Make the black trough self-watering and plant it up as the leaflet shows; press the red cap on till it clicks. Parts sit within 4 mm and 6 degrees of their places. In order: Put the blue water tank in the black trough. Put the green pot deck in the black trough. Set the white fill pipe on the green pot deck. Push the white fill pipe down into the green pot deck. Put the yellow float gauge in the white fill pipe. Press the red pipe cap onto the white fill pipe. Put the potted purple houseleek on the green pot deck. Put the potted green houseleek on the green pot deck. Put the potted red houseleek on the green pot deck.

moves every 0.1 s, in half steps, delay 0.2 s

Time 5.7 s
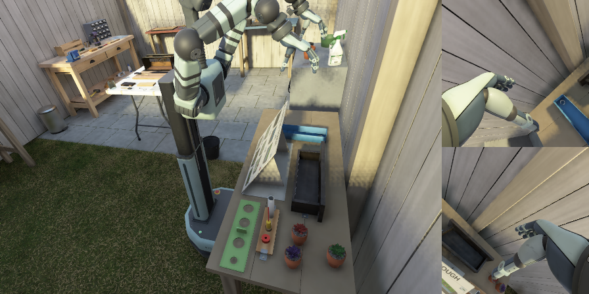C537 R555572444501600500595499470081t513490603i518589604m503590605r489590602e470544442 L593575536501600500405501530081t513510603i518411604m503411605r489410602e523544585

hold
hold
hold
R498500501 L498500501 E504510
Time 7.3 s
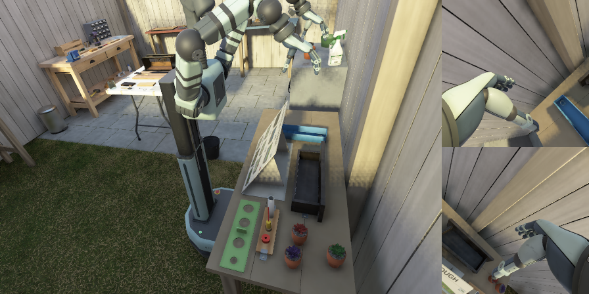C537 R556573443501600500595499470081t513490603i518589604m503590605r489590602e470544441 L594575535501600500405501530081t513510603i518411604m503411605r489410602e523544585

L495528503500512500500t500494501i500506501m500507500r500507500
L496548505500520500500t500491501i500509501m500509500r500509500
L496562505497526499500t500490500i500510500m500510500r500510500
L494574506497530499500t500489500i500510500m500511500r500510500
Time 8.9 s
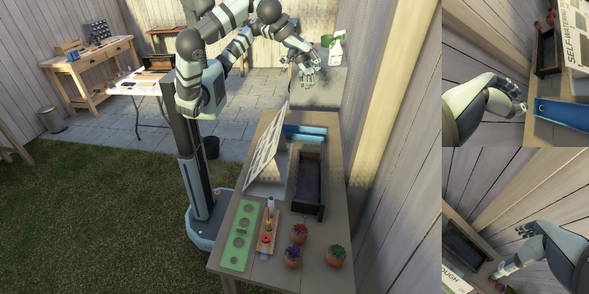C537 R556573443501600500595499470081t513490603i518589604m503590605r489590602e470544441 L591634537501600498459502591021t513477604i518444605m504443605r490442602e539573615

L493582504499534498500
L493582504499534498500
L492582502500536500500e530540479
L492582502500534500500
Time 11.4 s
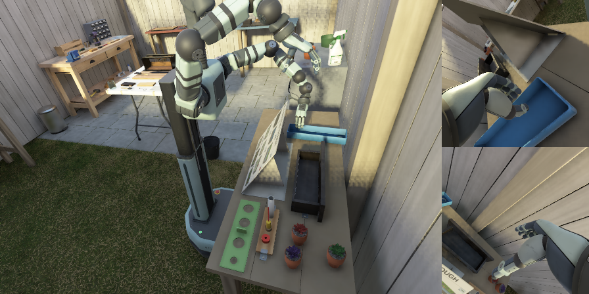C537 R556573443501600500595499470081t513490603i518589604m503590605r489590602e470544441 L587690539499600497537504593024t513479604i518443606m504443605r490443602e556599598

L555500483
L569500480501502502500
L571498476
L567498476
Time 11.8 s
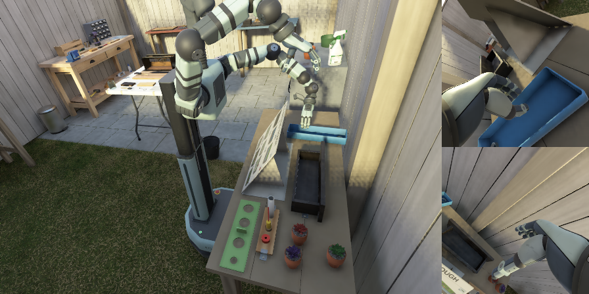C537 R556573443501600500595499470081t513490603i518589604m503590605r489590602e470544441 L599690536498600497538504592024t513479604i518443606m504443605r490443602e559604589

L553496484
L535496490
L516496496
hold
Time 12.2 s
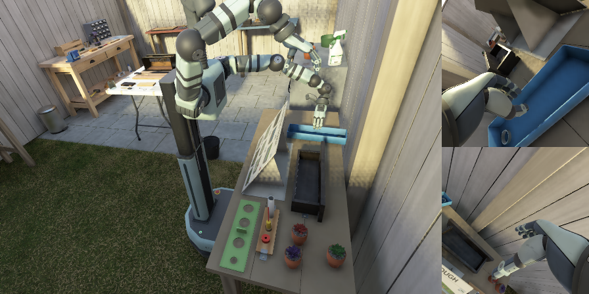C537 R556573443501600500595499470081t513490603i518589604m503590605r489590602e470544441 L610689532498600497538504592024t513479604i518443606m504443605r490443602e560612577

hold
hold
hold
hold
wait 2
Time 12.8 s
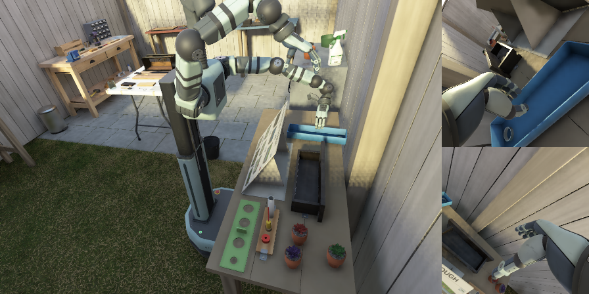C537 R556573443501600500595499470081t513490603i518589604m503590605r489590602e470544441 L612689531498600497538504592024t513479604i518443606m504443605r490443602e560615574

L495498503
hold
hold
L496498500
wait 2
R497510502e505510502 L496508500e500518491
R497526502e505528502 L496524500e500534491
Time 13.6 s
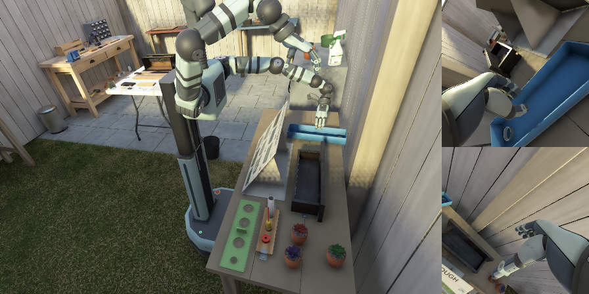C537 R556573443501600500595499470081t513490603i518589604m503590605r489590602e470544441 L612689532498600497538504592024t513479604i518443606m504443605r490443602e560615574

R497540499e507542501 L496540500e499548494
R499546498e506546499 L497546502e499552494
R498544501e504544500 L497544502e499552494
R497534502e506540506 L496534500e500542496
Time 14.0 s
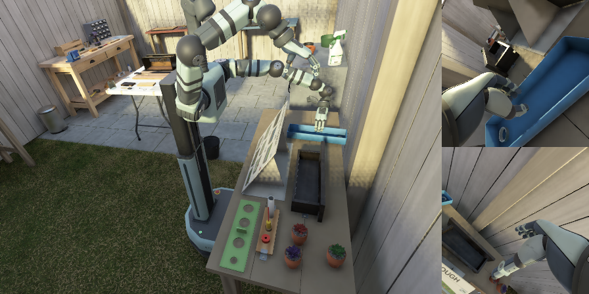C537 R556578443501600500595499470081t513490603i518589604m503590605r489590602e470550441 L612695532498600497538504592024t513479604i518443606m504443605r490443602e560621574

R496518500e506524506 L496516500e501526497
hold
hold
hold
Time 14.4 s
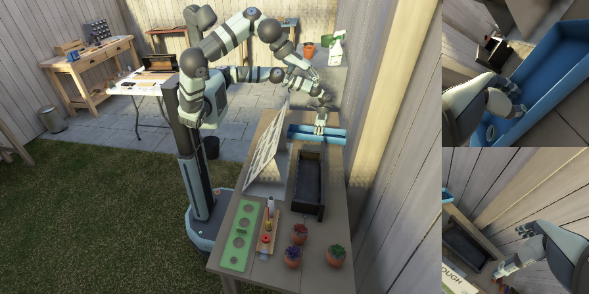C537 R556586443501600500595499470081t513490603i518589604m503590605r489590602e470558442 L612703532498600497538504592024t513479604i518443606m504443605r490443602e560628574

hold
Lt500502500i500498500m500501500r500498500
Lt498516500i500487500m500509501r500487500
Lt497520500i500482501r500486501
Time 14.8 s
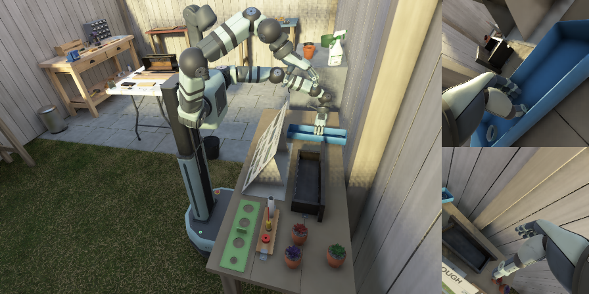C537 R556586443501600500595499470081t513490603i518589604m503590605r489590602e470557441 L612702532498600497538504592024t513479604i518443606m504443605r490442602e560628574

Li500482500m500509500r500486500
Lt498521498i500487499m500505499r500485499
Li500484497r500485499
L497498502t500521497i499482496r500484499
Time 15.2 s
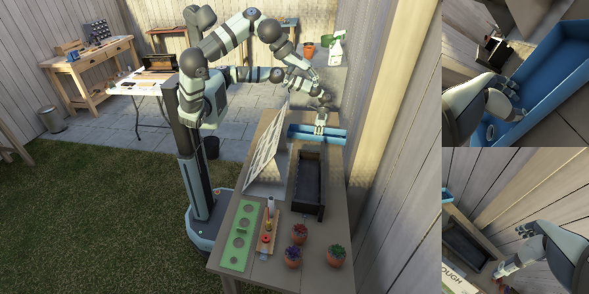C537 R556586443501600500595499470081t513490603i518589604m503590605r489590602e470557441 L612703532498600497538504592036t509488605i518428607m504453606r490434603e560628574

Lt501524495r499483499
Li498482496r499484498
Lt502526496
hold
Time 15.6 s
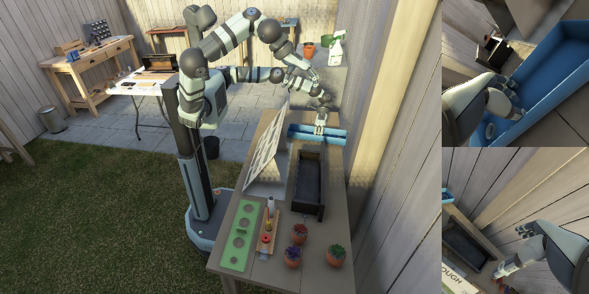C537 R556586443501600500595499470081t513490603i518589604m503590605r489590602e470557441 L612703532498600497538504592035t508486605i518425607m504454606r490430604e560628574

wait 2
R497498502 L496496500
R497488502e507490501 L496488500e500496496
R497472502e507474501 L497472502e500480496
R497458502e506462503 L497456502e500464496
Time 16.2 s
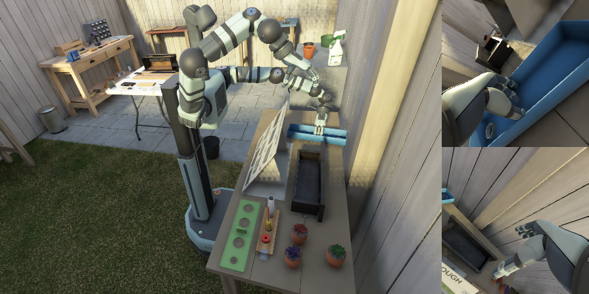C537 R556586443501600500595499470081t513490603i518589604m503590605r489590602e470557442 L612703532498600497538503592036t507487606i517422607m504454606r490429603e560628574

R496452500e507458505 L494448501e501458497
R496452500e507458505 L496446500e501456497
R496462500e506462499 L496458500e499466494
R497476499e504470495 L496474500e499482489
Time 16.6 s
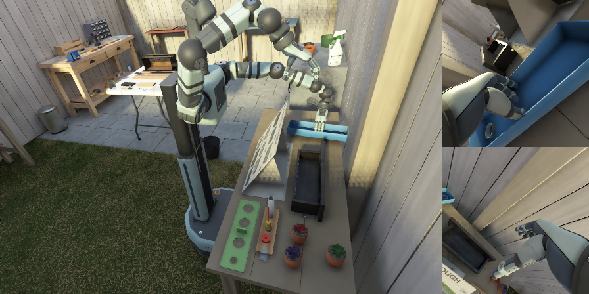C537 R556577443501600500595499470081t513490603i518589604m503590605r489590602e470550442 L612695532498600497538504592036t507486606i517422607m504454606r490429603e560620574

Re505488497 L496490500
hold
hold
hold
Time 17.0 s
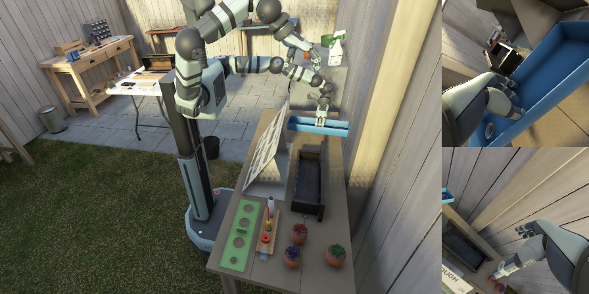C537 R556572443501600500595499470081t513490603i518589604m503590605r489590602e470544441 L612689532498600497538504592036t507486606i517422607m504454606r490429603e560614574

hold
L491482512500504500500
L486466524500510500500
L480448538500516500500
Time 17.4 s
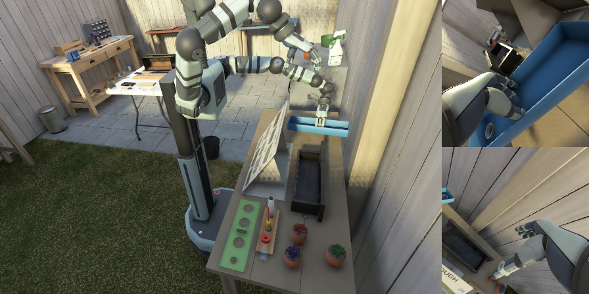C537 R556572443501600500595499470081t513490603i518589604m503590605r489590602e470544441 L612689532498600497538504592036t507486606i517422607m504454606r490429603e560613575

R497498502 L474436549500520500500
L470422558500524500500
L469416563500526500500
L470416565500526500500
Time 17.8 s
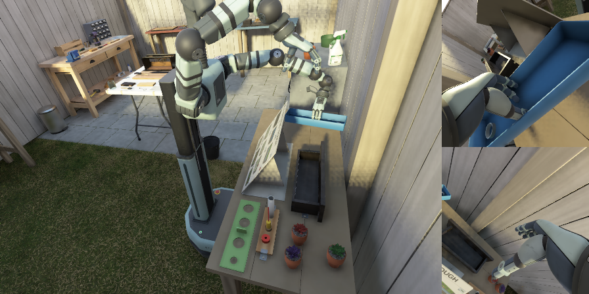C537 R556572443501600500595499470081t513490603i518589604m503590605r489590602e470544442 L608677541498600497550504586036t507486606i517422607m504454606r490429603e559599584

L470416562502526499500
L470416562503526501500
L469416563501526502500
L469416563500526500500
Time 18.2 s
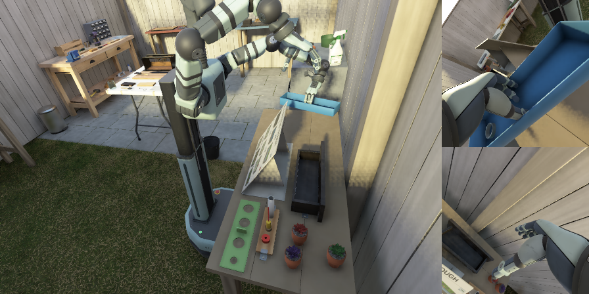C537 R556572443501600500595499470081t513490603i518589604m503590605r489590602e470544442 L601659555498600498566503575036t507486606i517422607m504454606r490429603e555583590

L470414565500528500500
L470416562503528501500
L470416562503526501500
L472422557503524501500e476458493
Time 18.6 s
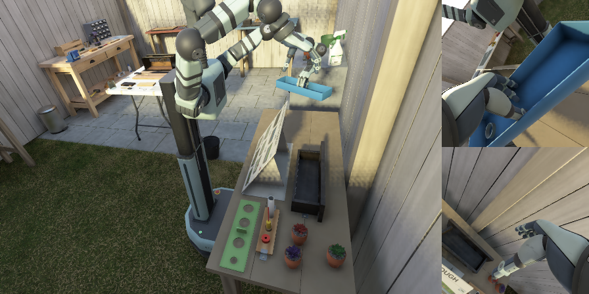C537 R556572443501600500595499470081t513490603i518589604m503590605r489590602e470544442 L595642569498600498580503560036t507486606i517422607m504454606r490429603e548570593

L476432548500522500500e479466491
L481448536500516500500e485480497
L487464526502512499500e491490500
L492480514
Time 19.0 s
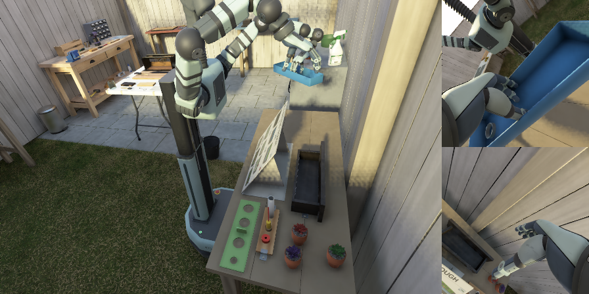C537 R556572443501600500595499470081t513490603i518589604m503590605r489590602e470544441 L590628580497600499588503547036t507486606i517422607m504454606r490429603e543563593

hold
hold
hold
hold
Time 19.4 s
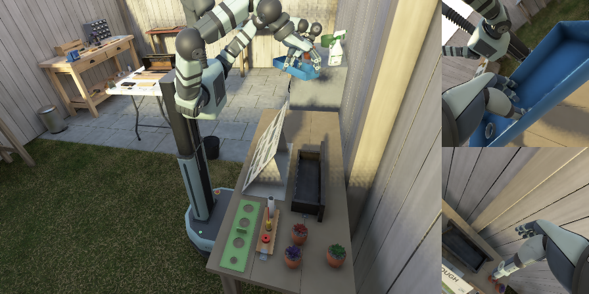C537 R556572443501600500595499470081t513490603i518589604m503590605r489590602e470544442 L589623584498600500591502542036t507486606i517422607m504454606r490429603e541561594

hold
L496498497
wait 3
B500497496
B501487486
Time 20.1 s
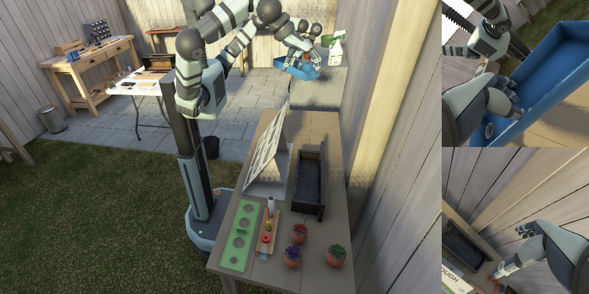C537 R556572443501600500595499470081t513490603i518589604m503590605r489590602e470544442 L589623583498600500591502542036t507486606i517422607m504454606r490429603e541561593

B501473471
B501461457
L491490477 B500451447
B500445442
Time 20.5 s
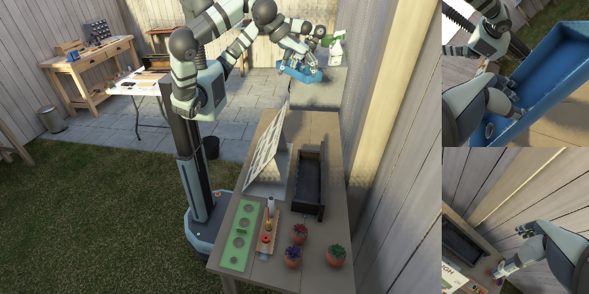C537 R549572432500600499593499464081t513490603i518589604m503590605r489590602e465544435 L590624570497600499593503537036t507486606i517422607m504454606r490429603e542561584

B500445441
B500448443
B500455450
B501465461
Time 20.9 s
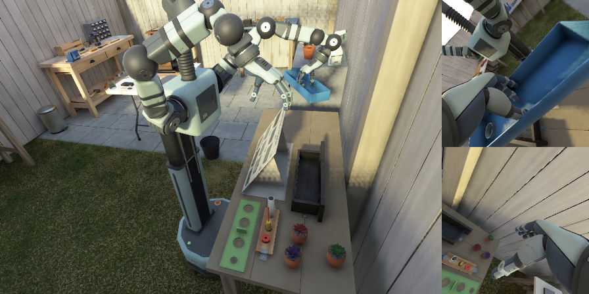C537 R520573389501600500585499448081t513490603i518589604m503590605r489590602e440544413 L585623518498600501598502519036t507486606i517422607m504454606r490429603e542561546

B501479475
B501490489
L506504511499500501500 B503491490
L505502510 B508482478
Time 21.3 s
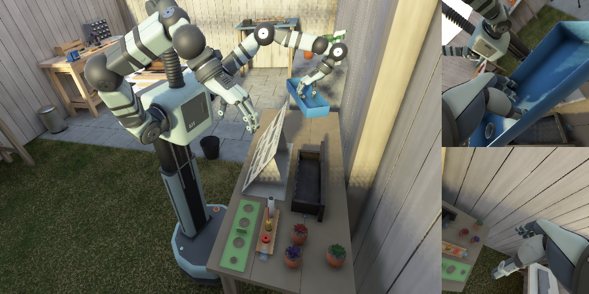C537 R500572371501600500579499439081t513490603i518589604m503590605r489590602e421544401 L579622492498600501600502509036t507486606i517422607m504454606r490429603e539561520

B513468461
B517455448
B519447439
B520444436
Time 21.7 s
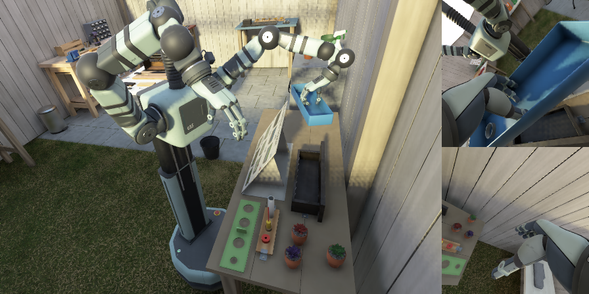C537 R491571361500600498574499433081t513490603i518589604m503590605r489590602e413544393 L579624474497600500600503501036t507486606i517422607m504454606r490429603e538561505

B519446438
B517453445
B513464456
B509477471
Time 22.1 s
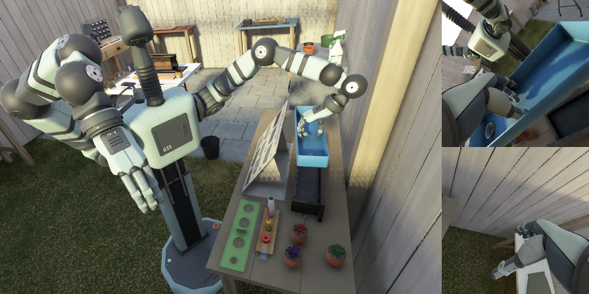C537 R452573323501600500560500420081t513490603i518589604m503590605r489590602e386544376 L561623418498600502598502481036t507486606i517422607m504454606r490429603e530561461

B504490488
hold
hold
hold
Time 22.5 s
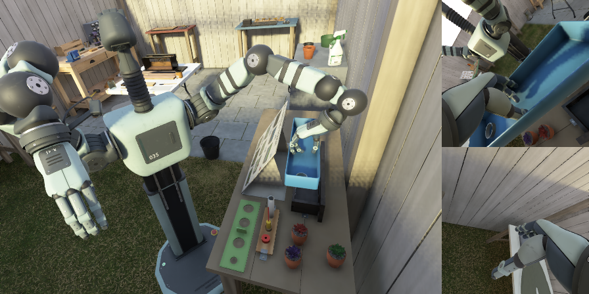C537 R438572315501600500554499416081t513490603i518589604m503590605r489590602e372544370 L554623402498600502597502474036t507486606i517422607m504454606r490429603e524561441

hold
hold
hold
hold
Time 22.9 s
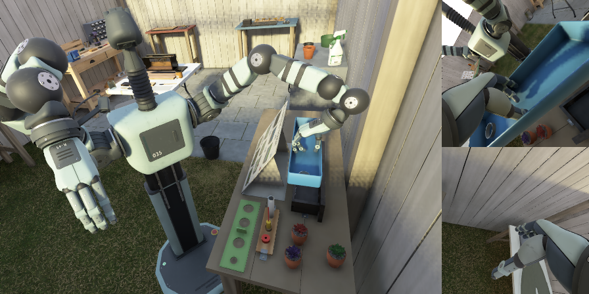C537 R440572316500600499554499416081t513490603i518589604m503590605r489590602e373544369 L555623403498600501597503475036t507486606i517422607m504454606r490429603e524561441

hold
L500498506
R499498504 L499498504 E501500
E514500
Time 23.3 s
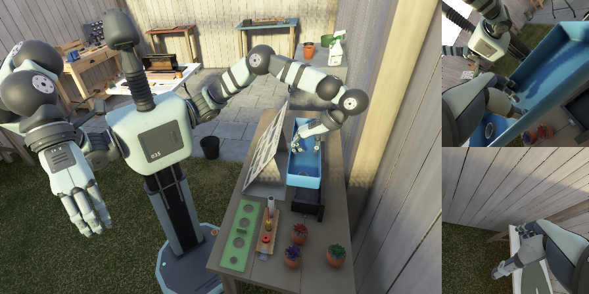C537 R439572316500600499554499416081t513490603i518589604m503590605r489590602e372544369 L554623403498600502597502474036t507486606i517422607m504454606r490429603e524561441

E540502
E574503
E606504
E629505
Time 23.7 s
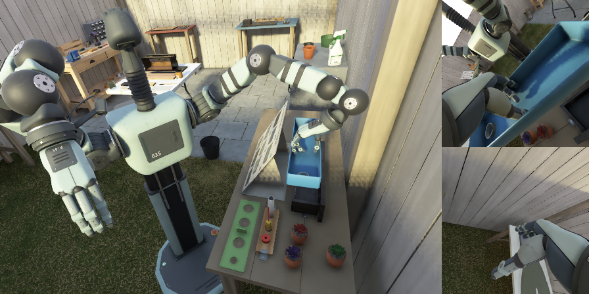C537 R439572316500600499554499416081t513490603i518589604m503590605r489590602e373544369 L554623403498600502597502474036t507486606i517422607m504454606r490429603e524561441

E641506
E638506
E623505
E597504
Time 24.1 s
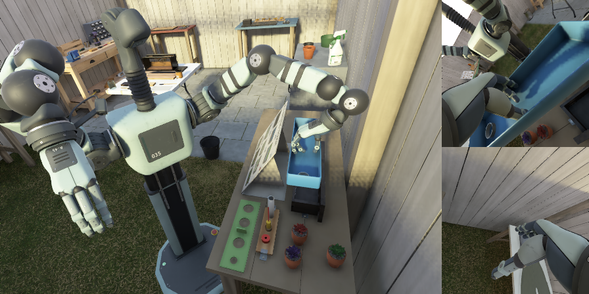C537 R440572316500600499554499416081t513490603i518589604m503590605r489590602e373544369 L554623403498600502597503474036t507486606i517422607m504454606r490429603e524561441

E561502
hold
hold
hold
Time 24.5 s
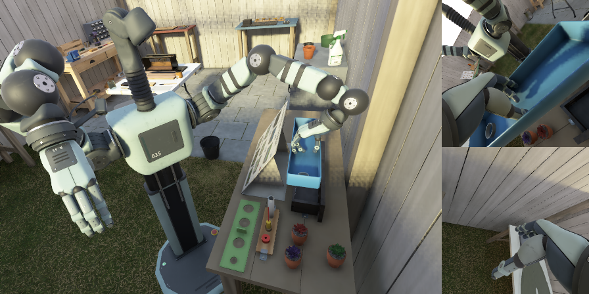C537 R439572316500600499554499416081t513490603i518589604m503590605r489590602e373544369 L554623403498600502597502474036t507486606i517422607m504454606r490429603e524561441

hold
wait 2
L500510512
L505528524
L511546537
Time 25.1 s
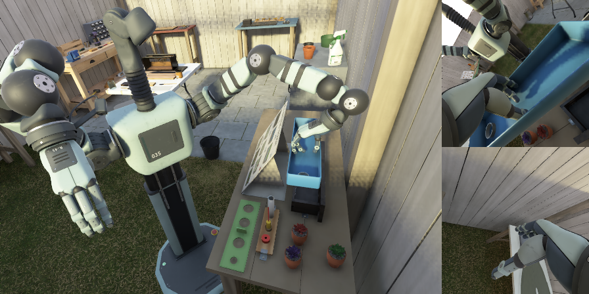C537 R439572316500600499554499416081t513490603i518589604m503590605r489590602e373544369 L554623403498600502597502474036t507486606i517422607m504454606r490429603e524561441

L516560548
L519572556500500498500
L522578558
L522580560
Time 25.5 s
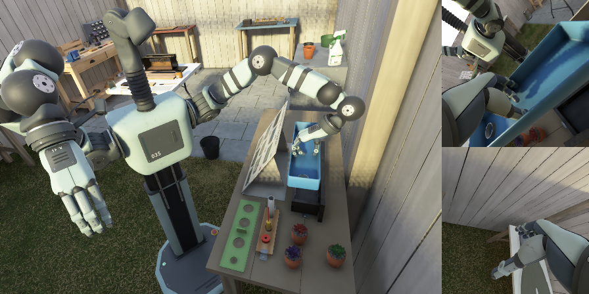C537 R439572316500600499554499416081t513490603i518589604m503590605r489590602e373544369 L557633410498600502597503474036t507486606i517422607m504454606r490429603e526563443

L520580562
L520580560
L520578560500500498500e530554500
L522578560
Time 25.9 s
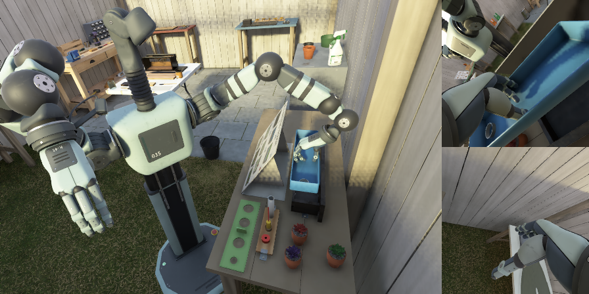C537 R439572316500600499554499416081t513490603i518589604m503590605r489590602e373544369 L563654425499600501597502474036t507486606i517422607m504454606r490429603e532572443

L520580560500500498500
L519572554
L516560546
L511546537
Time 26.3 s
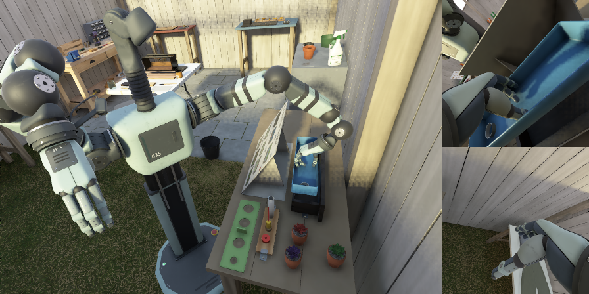C537 R440572316500600499554499416081t513490603i518589604m503590605r489590602e373544369 L568670436499600501597501474036t507486606i517422607m504454606r490429603e537581443

L505530524500502498500e513540504
L500512512
hold
L496496501
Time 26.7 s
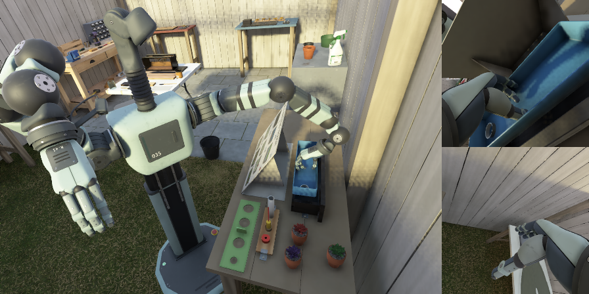C537 R440572316500600499554499416081t513490603i518589604m503590605r489590602e372544369 L572682444500600501596500474036t507486606i517422607m504454606r490429603e541592446

hold
hold
L506500497504500499500
L514504496508500501500
L516506496508500501500
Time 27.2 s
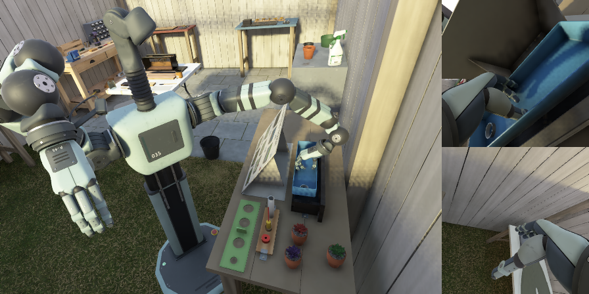C537 R439572316500600499554499416081t513490603i518589604m503590605r489590602e373544369 L572682444500600502596500473036t507486606i517422607m504454606r490429603e541593446

L514504496508500501500
L506506499
L500510500
L496510499
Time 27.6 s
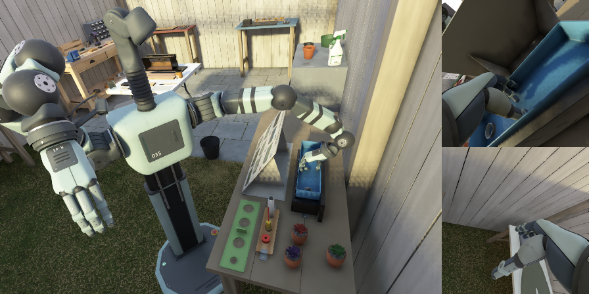C537 R440572316500600499554499416081t513490603i518589604m503590605r489590602e373544369 L576684444499600508596503474036t507486606i517422607m504454606r490429603e542598446

L496508499
L495506495
L495502493
L495500493
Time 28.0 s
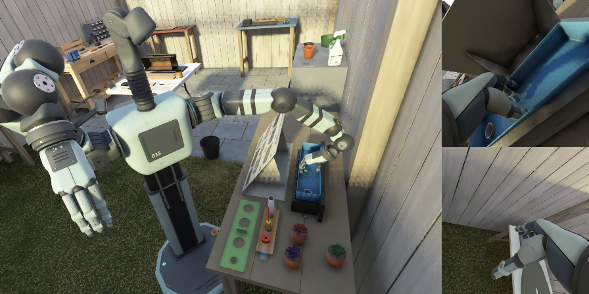C537 R440572316500600499554499416081t513490603i518589604m503590605r489590602e373544369 L576687443499600508596503474036t507486606i517422607m504454606r490429603e543601446

L495500493
L496504497
L496508499498500500500
L498512500
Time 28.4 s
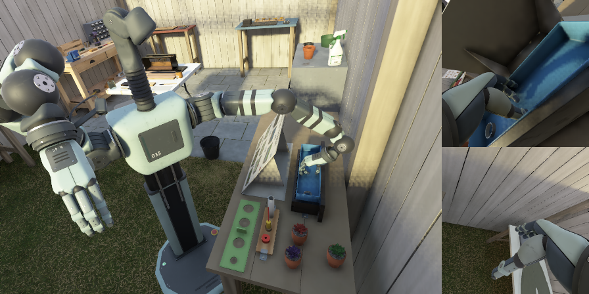C537 R439572316500600499554499416081t513490603i518589604m503590605r489590602e373544369 L575688442499600508596503474036t508486606i517422607m504454606r490429603e542602445

L498514500496500502500
L498516502494500503500
L499520504494500501500
L497522504
